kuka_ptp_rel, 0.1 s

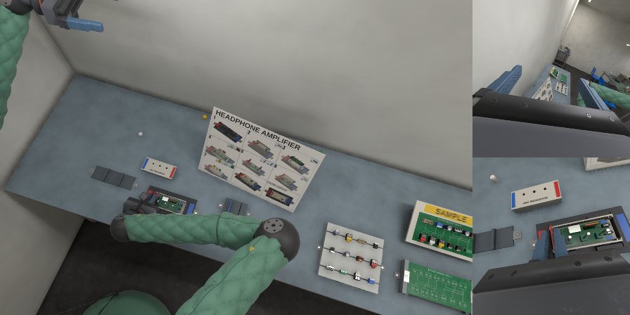R joints 75 34 -119 123 11 -83 -66, 629 -68 47, 71 -3 -70, -4 -100 0, 12. L joints 62 20 -24 90 -79 65 -25, 894 24 660, 15 -99 -7, -98 -16 14, 110. Torso joints 795. Camera 374 -404 1230, 39 5 -92, 26 -96 5

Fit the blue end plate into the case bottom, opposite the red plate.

R: PTP_REL {A1 0.80, A2 0.39, A3 0.49, A4 0.99, A5 0.91, A6 -0.44, A7 -0.47}
